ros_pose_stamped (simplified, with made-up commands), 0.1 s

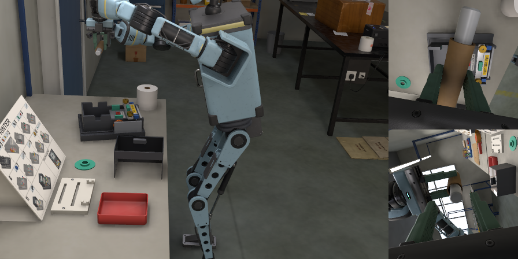R 540 -122 354, 0 100 0, 0 0 -100, 50. L 536 -4 354, 0 0 -100, -100 1 0, 30. Base. Camera 269 2025 959, -8 -90 -44, -100 5 7
right_pose: {position: {x: 0.5399, y: -0.1218, z: 0.3542}, orientation: {x: -0.707, y: -0.001, z: 0.001, w: 0.707}}
right_gripper: {position: 0.0498}
left_pose: {position: {x: 0.5362, y: -0.0042, z: 0.3542}, orientation: {x: 0.705, y: -0.709, z: -0.002, w: 0.001}}
left_gripper: {position: 0.0303}
base: {forward: 0.0000, left: 0.0000, turn_left: 0.000}

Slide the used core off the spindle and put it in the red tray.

right_pose: {position: {x: 0.5399, y: -0.1219, z: 0.3532}, orientation: {x: -0.708, y: -0.002, z: 0.002, w: 0.706}}
left_pose: {position: {x: 0.5375, y: -0.0043, z: 0.3542}, orientation: {x: 0.705, y: -0.709, z: -0.002, w: 0.001}}
left_gripper: {position: 0.0276}
base: {forward: 0.0001, left: 0.0000, turn_left: 0.000}
